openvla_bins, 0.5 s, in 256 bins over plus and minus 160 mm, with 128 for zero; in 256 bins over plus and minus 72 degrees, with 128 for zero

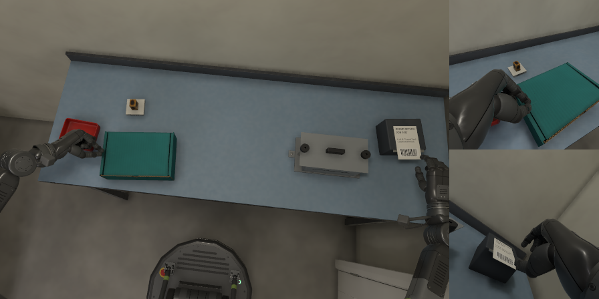R 597 44 940, 11 -50 86, 5 -86 -51, 14, tips 15 26 124, 15 67 125, 6 43 75, -10 41 66, -21 39 59. L -396 3 978, 57 34 74, -22 94 -26, 0, tips 14 -38 123, 18 -49 125, 7 -44 68, -10 -42 61, -21 -40 55. Base. Camera 1050, 0 -27 -96

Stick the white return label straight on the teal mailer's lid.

128 137 157 133 134 127 38 128 128 128 128 128 128 128 128 128 128 128 128 128 128 128 128 128 128 128 128 128 0 128 128 128 128 128 128 128 128 128 128 128 128 128 128 128 128 128 128
